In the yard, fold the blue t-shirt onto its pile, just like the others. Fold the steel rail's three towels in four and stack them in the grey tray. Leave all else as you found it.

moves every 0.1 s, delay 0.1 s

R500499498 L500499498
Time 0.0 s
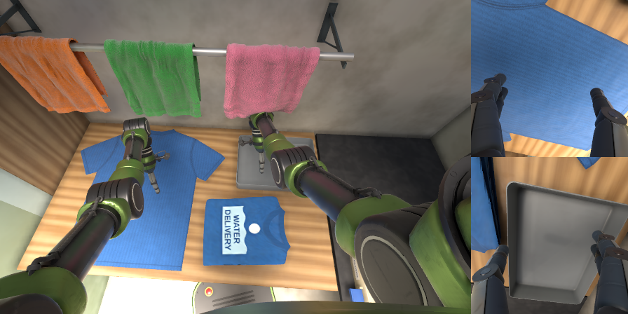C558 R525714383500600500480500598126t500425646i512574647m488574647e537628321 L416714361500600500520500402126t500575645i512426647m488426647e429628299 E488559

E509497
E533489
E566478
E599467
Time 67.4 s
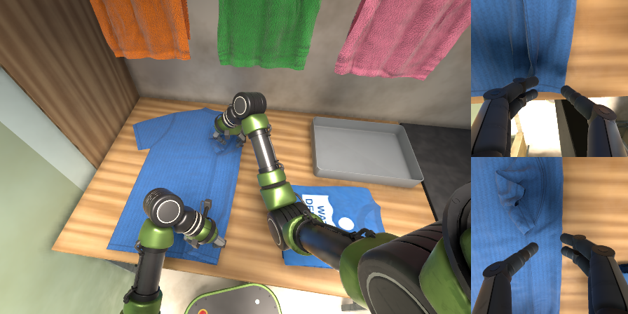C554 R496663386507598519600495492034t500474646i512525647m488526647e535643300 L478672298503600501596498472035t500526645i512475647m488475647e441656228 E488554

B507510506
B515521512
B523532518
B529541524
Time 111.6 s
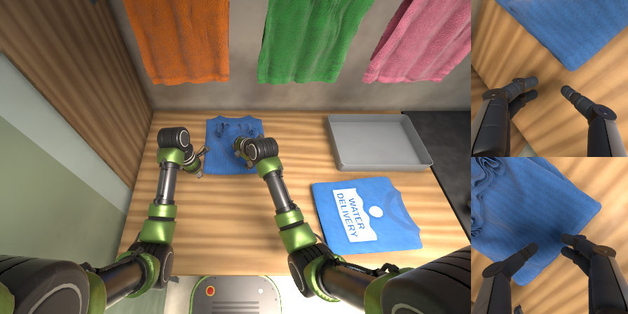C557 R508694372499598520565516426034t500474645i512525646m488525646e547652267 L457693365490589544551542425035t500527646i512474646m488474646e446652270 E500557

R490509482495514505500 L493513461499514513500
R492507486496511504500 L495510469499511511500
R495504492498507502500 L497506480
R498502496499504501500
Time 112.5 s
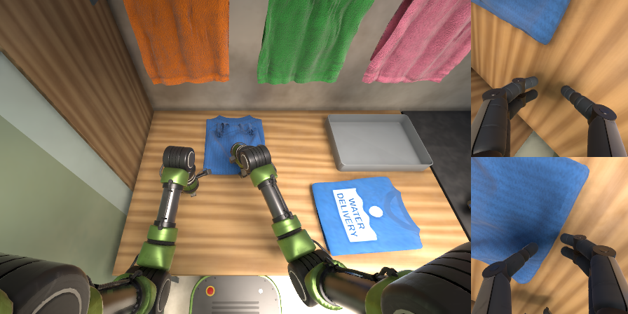C557 R504698366496599515550515415034t500474645i512525646m488525646e547653263 L454698351483588545531548418035t500527646i512474646m488474646e445655256 E500557

R500497499 L500498499
R500492499e500492501 L500492499e500493500
R500483499e500484501 L500484499e500484500
R500474499e500476501 L501474499e500476501
R500467499e500473501 L501467499e500473501
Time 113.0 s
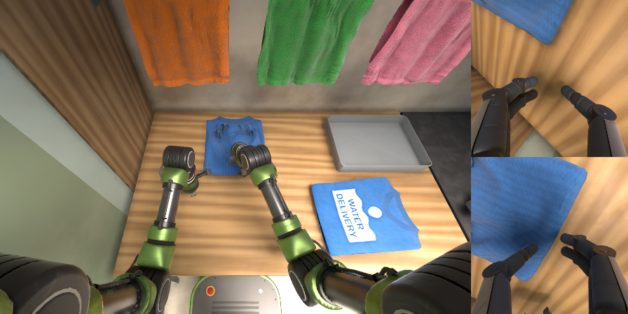C557 R504697366496599515550514415034t500474645i512525646m488525646e547654263 L454698351483588545531548418035t500527646i512474646m488474646e445656256 E500557

R500467499e500472501 L501467499e500472501
R500468499e500472501 L500468499e500472501
R500471499e500472501 L500471499e500472501
R501472499e500472501 L500472499e500472501
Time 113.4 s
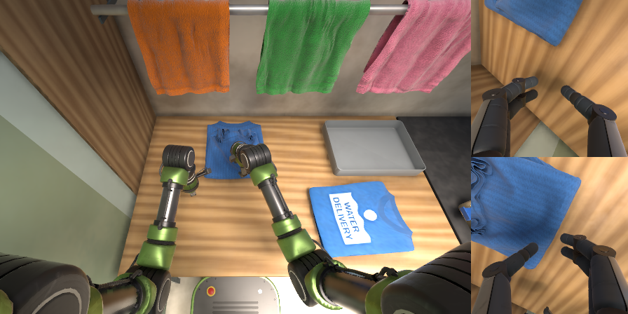C557 R504696366496599515550515415034t500474645i512525646m488525646e547654263 L455696351483588545531548418035t500527646i512474646m488474646e445656257 E500557

R501472499e500472501 L500472499e500472501
R501472499e500472501 L500472499e500472500
R500474499e500472501 L500474499e500472500
R500480499e500473500 L500479499e500473499
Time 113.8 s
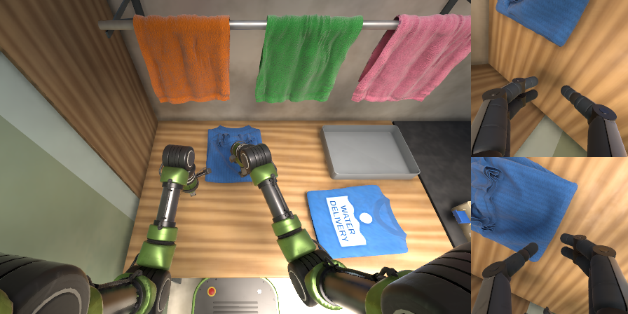C557 R504696366496599515550515415034t500474645i512525646m488525646e547654263 L454696351483588545531548418035t500527646i512474646m488474646e445656257 E500557

R500488499
hold
hold
hold
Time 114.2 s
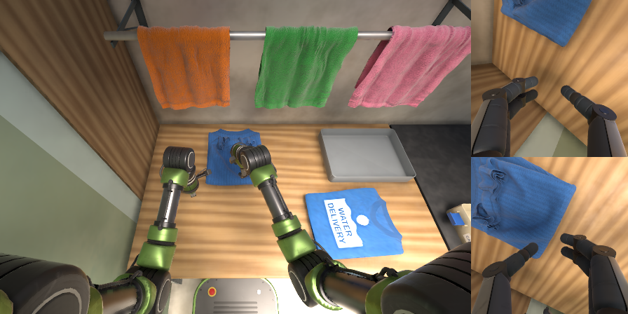C557 R504698366496599515550514415034t500474645i512525646m488525646e547653263 L454698351483588545531548418035t500527646i512474646m488474646e445655256 E500557

B500501498
B501504488
B503511471
B505517454
B507521443
